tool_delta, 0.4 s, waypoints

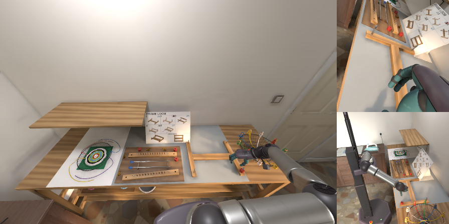R 487 777 419, -3 100 -1, -90 -2 43, 43, tips 15 18 124, 23 76 126, 6 76 125, -10 40 66, -21 39 59. Base. Camera 890, 0 60 80, 100 0 0

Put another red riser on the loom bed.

R544664503501499481501t500499500i500500500m500500500r500500500l500500500 B500500500
